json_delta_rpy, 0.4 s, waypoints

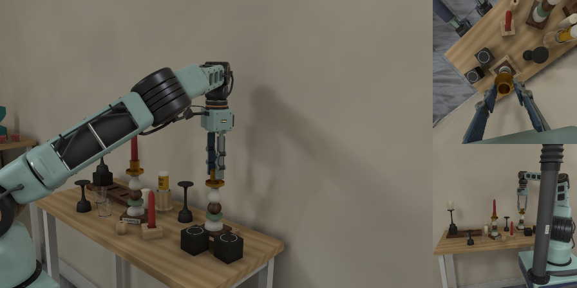R 617 -11 205, 0 -1 -100, 38 93 -1, 43. Base. Camera -158 -708 517, 73 65 -22, 67 -74 3

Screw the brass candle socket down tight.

{"arm": {"position": {"x": -0.8, "y": -0.4, "z": 0.3}, "rotation": {"roll": 0.0, "pitch": 0.0, "yaw": -0.2}, "grip": 0.02}, "base": {"forward": -0.4, "left": -0.2, "turn_left": 0.0}}
